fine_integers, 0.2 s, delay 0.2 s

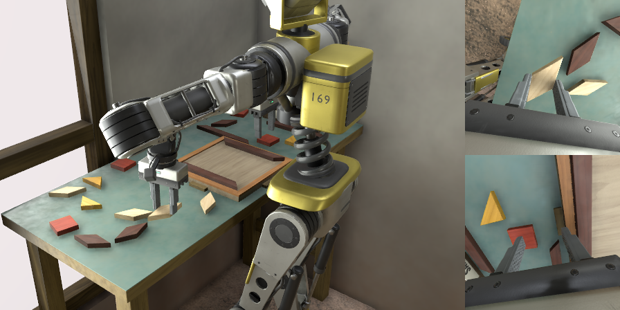R 272 -275 67, 0 -4 -100, 9 99 -4, 62. L 235 283 78, 0 0 -100, 99 12 0, 38. Base. Camera -510 1143 782, 48 -75 -45, -84 -54 1
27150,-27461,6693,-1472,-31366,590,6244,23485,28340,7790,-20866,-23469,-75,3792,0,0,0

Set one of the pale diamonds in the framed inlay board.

24022,-32398,6650,-1565,-31360,1095,6244,24152,18462,7850,-21448,-22948,-37,19,-18,0,0
